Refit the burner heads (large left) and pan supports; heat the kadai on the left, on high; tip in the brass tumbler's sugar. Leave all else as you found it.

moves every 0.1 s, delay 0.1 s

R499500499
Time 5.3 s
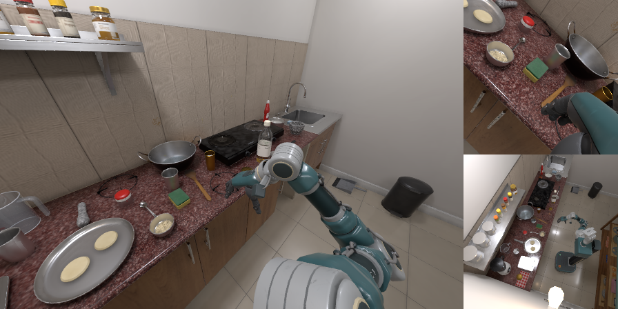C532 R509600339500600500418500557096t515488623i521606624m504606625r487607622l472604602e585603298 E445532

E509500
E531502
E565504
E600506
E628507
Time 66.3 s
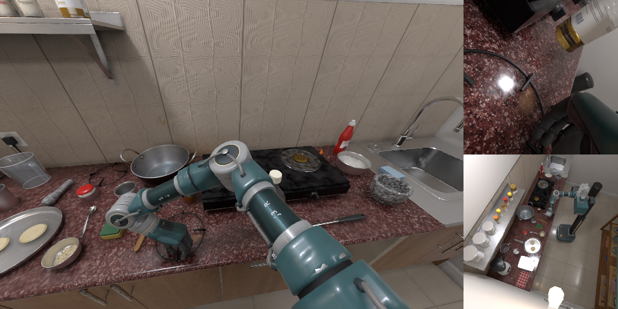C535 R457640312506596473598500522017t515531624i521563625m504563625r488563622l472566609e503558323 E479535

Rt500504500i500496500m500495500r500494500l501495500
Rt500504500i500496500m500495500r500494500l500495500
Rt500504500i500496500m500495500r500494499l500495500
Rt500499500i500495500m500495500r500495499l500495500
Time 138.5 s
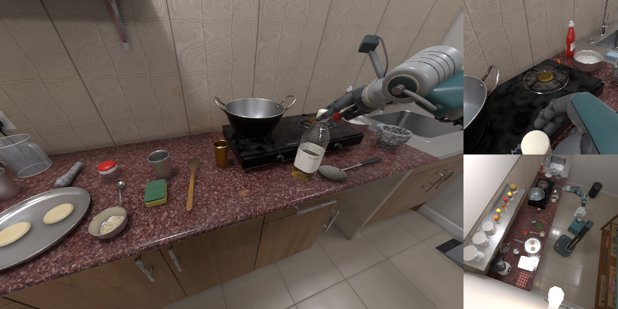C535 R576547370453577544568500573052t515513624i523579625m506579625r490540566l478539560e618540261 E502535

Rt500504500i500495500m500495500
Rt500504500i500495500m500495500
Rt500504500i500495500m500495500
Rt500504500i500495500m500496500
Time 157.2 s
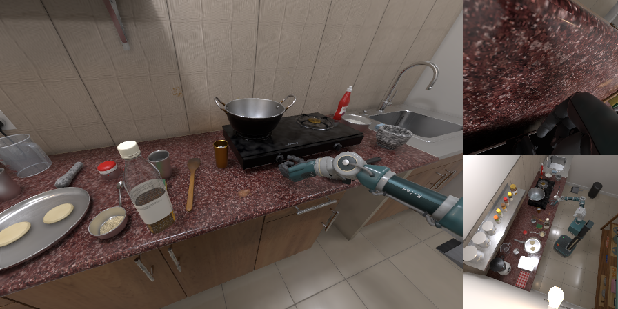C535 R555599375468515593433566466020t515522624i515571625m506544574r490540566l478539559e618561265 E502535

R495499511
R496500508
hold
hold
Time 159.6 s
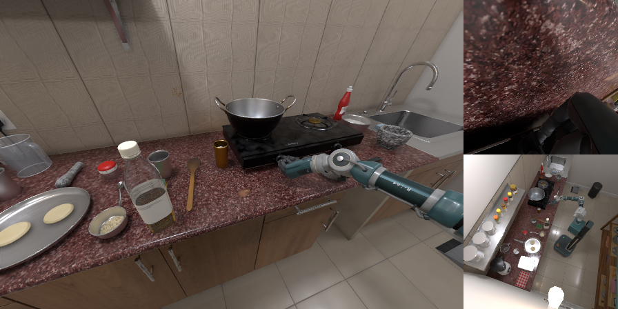C535 R553599378466513593437570467004t516534624i515562625m507544565r490541558l478541552e617560268 E502535

R500500500511493483500t498499500i501498499m500499504r500500503l501499503
R500500500511493483500t497499500m500500504r500499503l501499503
R500500500510492483500r500499503
R501500500510492482500t495502500i501494499
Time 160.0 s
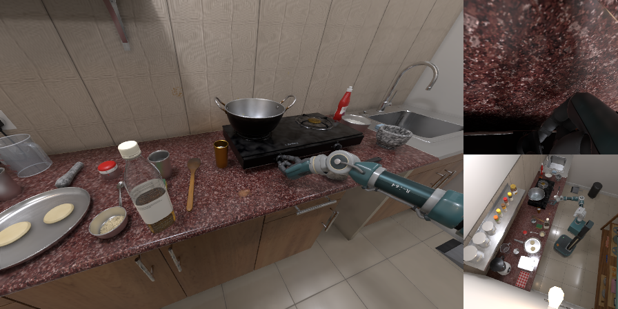C535 R553599378460509591454584472005t518533624i515563625m507543569r490541561l479540555e617559268 E502535

R501500500509491482500t496505499i501491498m500500499r500501499l500500499
R501499500509491482500t497506498i501490497m500500497r500500497l500500498
R500499500508491482500t498504498i501493498r500500497
R500499500508491482500t498502499i501495499m500500497r500501498l500501498
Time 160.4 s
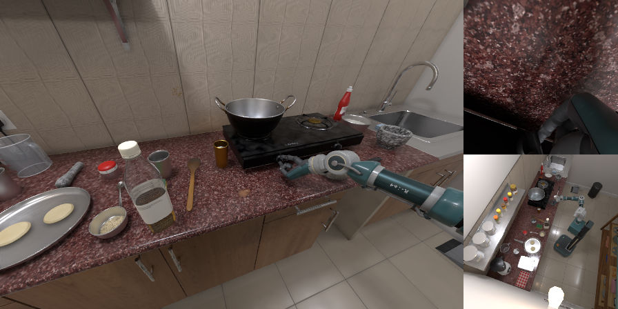C535 R554600378451508587479595479004t516534624i515562625m507544569r490541561l479540555e617558269 E502535

R501498500507491482500t498501500i501496499m500500499l500501499
R500498500506491482500t498500500i501497499m500500501r500500501l500500501
R500498501506491481500m499500503r500500502
R500497501505491481500t499500500i501498500r500499503l501499502
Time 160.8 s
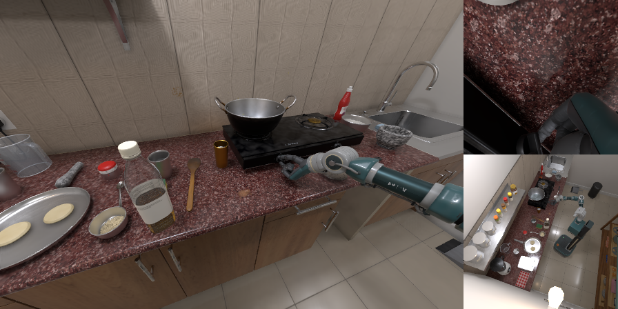C535 R554600378442513581504599487005t515533624i515562625m507544567r490541559l478540554e616557270 E502535

R500497500505491481500m500500503l501500502e496489506
R500497500504491481500t499501500i501495499
R499497501503491481500i501495499m500500501
R499497501503491481500t498500500i500496499
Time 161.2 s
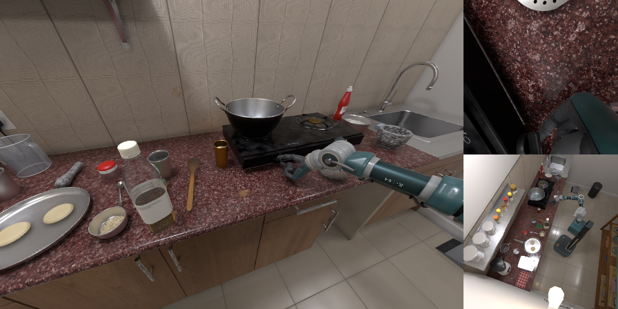C535 R554599378436525573533594497006t516532624i515563626m507544570r490541562l479540557e614552272 E502535

R499497501502491480500t499500500i500497499r500500501
R499497501502492480500m500500501
R498496501501492480500l500499501
R498497500501492481500i500498500r500500501
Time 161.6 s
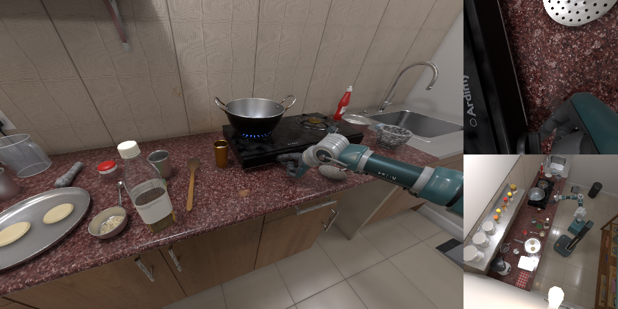C535 R554599378436539566554584503006t515532624i515563626m506544571r490541563l479540557e612550275 E502535

R498497500500493483500t499500500m500500501
R498497500500495486500r500500501l500500501
R498497500500497491500m500500501
Rm500500501
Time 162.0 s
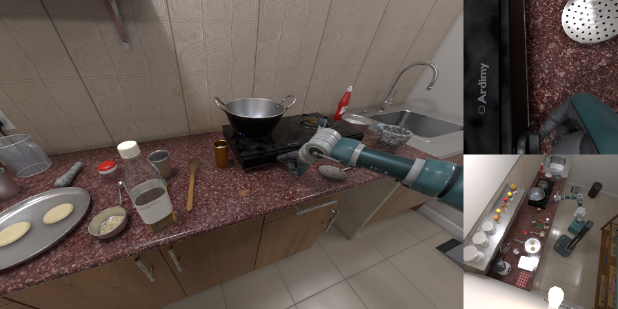C535 R554599378440553560571570510007t515532624i515563626m506544572r490540564l479539558e610547278 E502535

hold
R498499499500500499500
hold
hold
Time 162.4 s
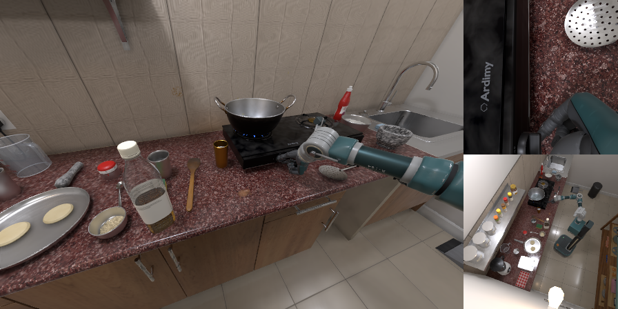C535 R554599378441555560573567510007t515532624i515564626m507543573r490540564l478539558e609546279 E502535

R500499494i500498499
R502498487i500499500
R503493480i500501500
R502487476t500498500i500502500
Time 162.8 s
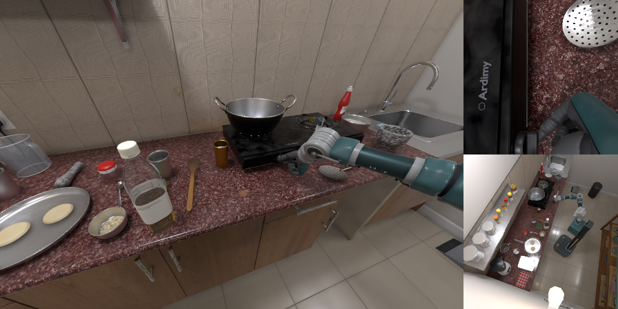C535 R555599376442555559574567510007t515531624i515564626m507544573r490540564l478539558e610546277 E502535

R499478475500499498500t501495500i500505500
R497471476500499497500m500500501r500500501l500500501e506488486
R496471481500499496500i500502500
R496478487500499497500r500500501
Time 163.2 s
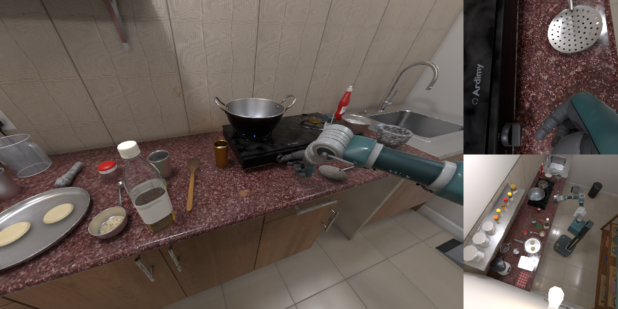C535 R555591367442556559575565511013t515528624i515568626m507544573r490540565l478539559e614544271 E502535

R497489493i500499499
Rm500500501
hold
hold
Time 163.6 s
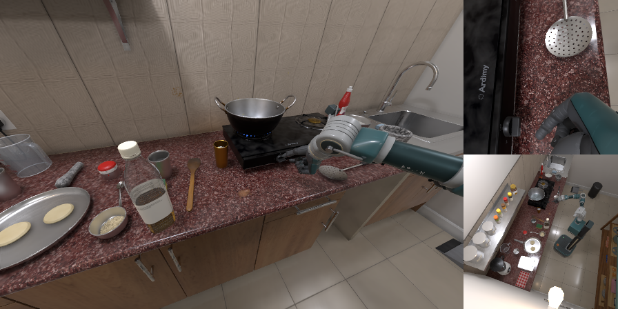C535 R554585364443558559577563512013t515527624i515567625m507544574r490540565l478539559e614542269 E502535

hold
Rt500495501i500506502m499500504r500500501
Rt499484502i500517502m499501519r499498514l501498505
Rt500471501i500529500m497522541r498510540l501500525
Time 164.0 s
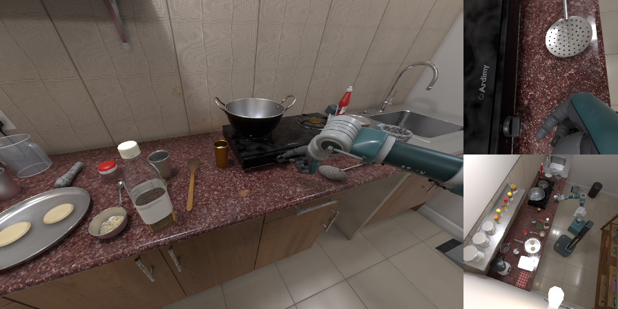C535 R554585364443558559577563512015t515526625i515569626m506543576r490540566l478539559e614542269 E502535

Rt500468498i505529498m497555544r495545553l497523546
Rt500477496i503517498m497552528r498562538l492559538
Rt500489497i505510498m501534507l492562515
Rm501517500r501522500l496536497
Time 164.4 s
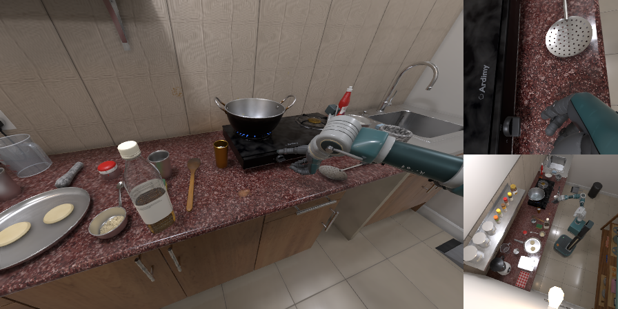C535 R554585364443558559576563512089t515492624i519602625m503589626r486579622l475563608e614542269 E502535

Rr500512498l501512495
Rl501506497
R498498499l500504498
R491492499502500497500l500503499
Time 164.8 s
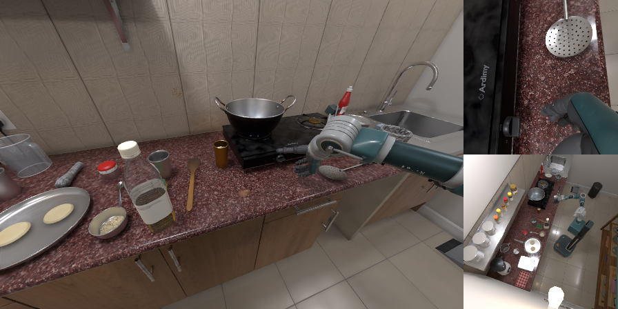C535 R554585364443558559576563512096t515488623i521605625m504606626r487606622l472602603e614542269 E502535

R482484499504500494500t500506502i500498501m500499500r501498500l500499500
R471482499507500491500t500510502i500492501m500493500r501492500l500495503
R463488499509501488500t500508501i500488501m500488500r500487500l500495503
R456495499511501486500i500496500m500489500r500489500l500495502
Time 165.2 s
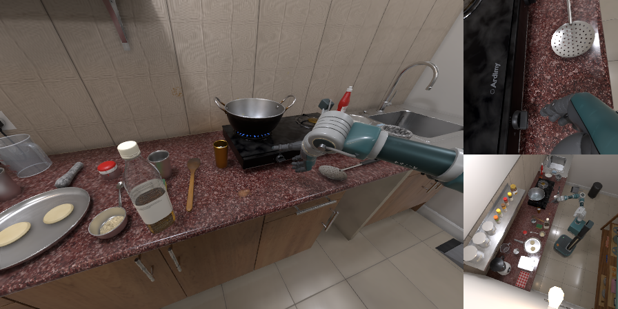C535 R547580364448558563582555516089t515496625i521598626m504602626r488601621l472599605e609537276 E502535

R450498500511501485500t500502499i500497499m500496499l500496502e464482537
R447500500511501485500t500504500m500497500l500499501e455482540
R445500500512501485500t500507501i500497500l500498501e447484541
R445502500512501486500t500502500i500499500m500499500l500499500e443489539
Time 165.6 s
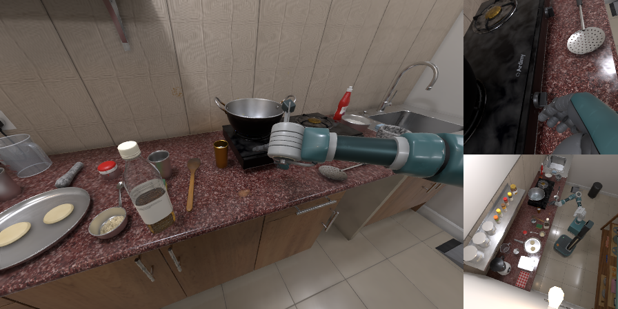C535 R528579365461557572591534522078t515500624i521593625m504593625r488593621l472595607e592530292 E502535

R446501500512501486500
R448501500511501486500l500501500
R450501500510501486500
R459501500509501489500
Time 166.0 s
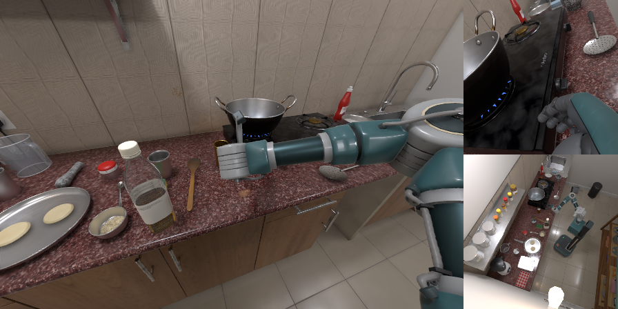C535 R510579366471552581596514525076t515501624i521592625m504593625r488593621l473592608e574528302 E502535

R470500500507501492500
R485500499
R494500499501500498500
hold
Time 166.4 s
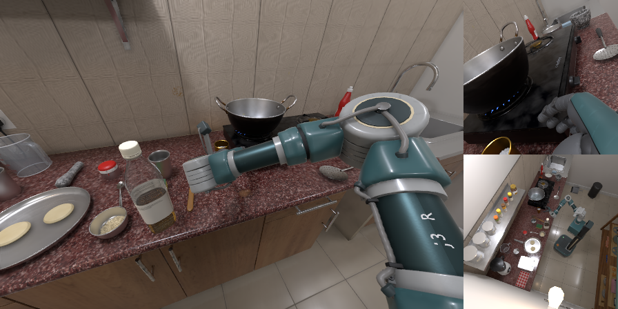C535 R498579366478547586597500524076t515501624i521592625m504593625r488593621l472594607e557528307 E502535

hold
hold
R497507507
R494516516
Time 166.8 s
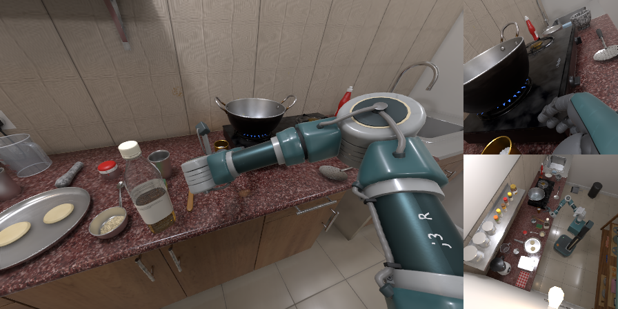C535 R498579367478547586597500525076t515501624i521592625m504593625r488593621l472594607e557528307 E502535

R492525523
R491526525
R492522524
R493516522
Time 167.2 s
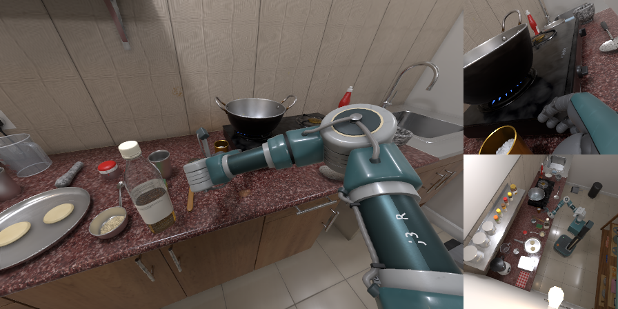C535 R495587375479547585597500525076t515501624i521592625m504593625r488593621l472594607e553534310 E502535

R494510520
R495508520
R496506519
R497505516
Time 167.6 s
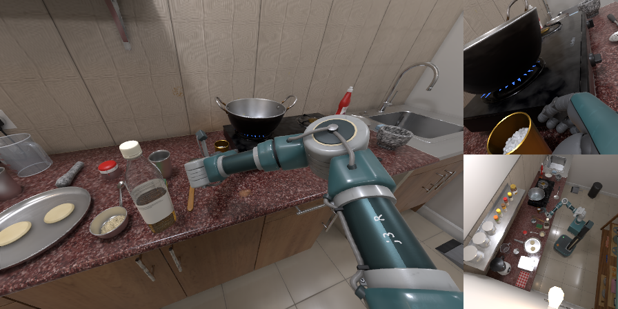C535 R493593384479547586597500524075t515501624i521592625m504592625r488593621l472594607e548539312 E502535

R499502510
hold
Rm501502500
Rt500503500i500496500m501498500r500497500
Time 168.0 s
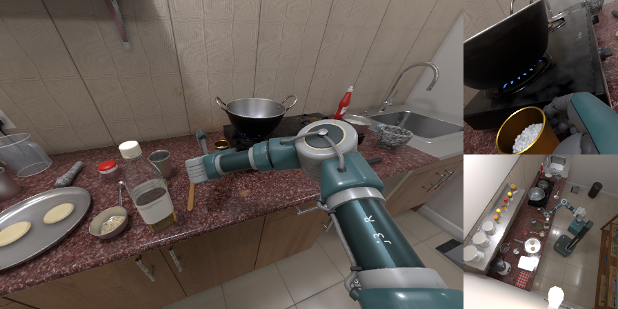C535 R491594388479547586597500524075t515501624i521592625m503591625r488593621l472594607e546541312 E502535

Rt500505500i500494500m501495500r500495500l500498501
Rt500505500i500494500r500495500
R500499499t500505500i500494500m500495500r500495500l500497501
Rt500505500i500494500m500495500r500495500l500496501
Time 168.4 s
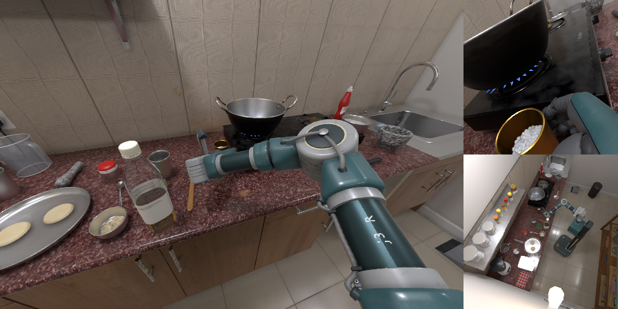C535 R492594388479547586597500524066t515505624i521586625m504587626r488588621l472593608e546541312 E502535

R499499499500500500500t500505500i500494500m500495500r500495500l500495501
Rt500499500i500495500m500495500r500495500l500494501
Rt500499500i500495500m500495500r500495500l500494500
R500500499i500495500m500495500r500495500
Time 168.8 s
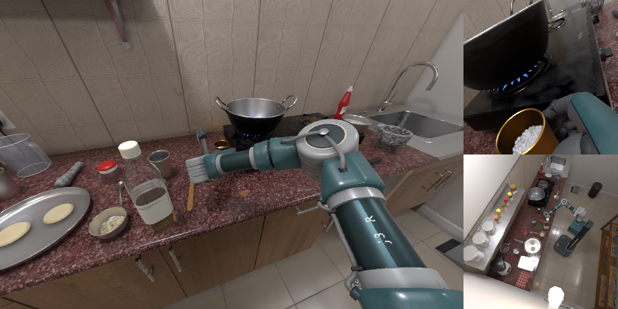C535 R492594388479547586597500524056t515508624i521579625m504580626r488581621l473585610e546540312 E502535

Ri500499500m500495500r500495500l500496500
Rt500501500m500499500r500495500l500495500
Rt501515499i500494499m500497499r500495500l500492500
Rt502529496i499486498m500494498
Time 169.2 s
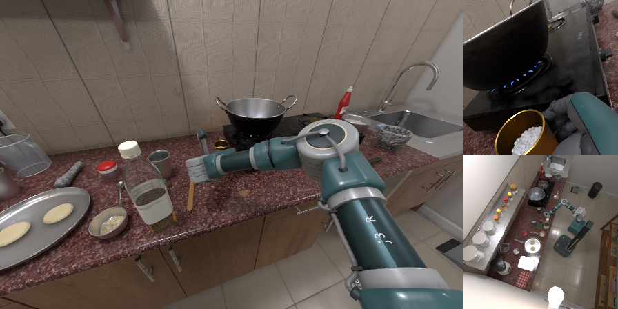C535 R492594388479547586597500524055t515507624i521577625m504577626r488576621l473580609e546541312 E502535

Rt502538492i499482496m500490497r500496499
Rr500495499
Rt502538491i500479495m501487497l500497500
hold
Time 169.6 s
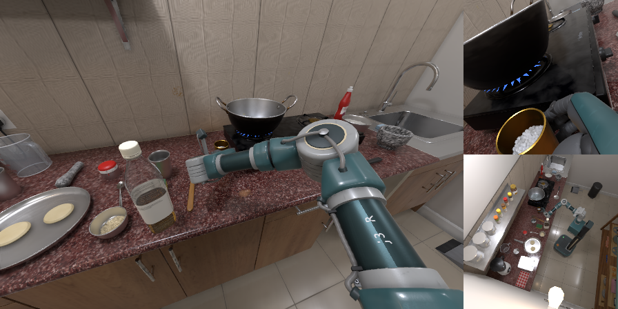C535 R492594388479547586597500524050t516511624i521576625m504577625r487574621l472574609e546541312 E502535

hold
Rt501537491m500488497
hold
R500495499
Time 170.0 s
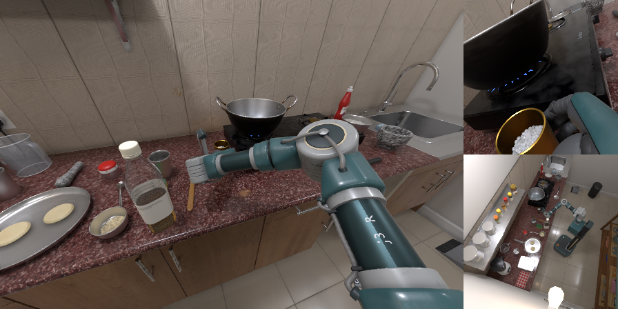C535 R492594388479547586597500524050t516511624i522575625m504576625r488574621l472571609e546541312 E502535

R500487499
R500473499
R499457498501500501500
R499446498501500502500
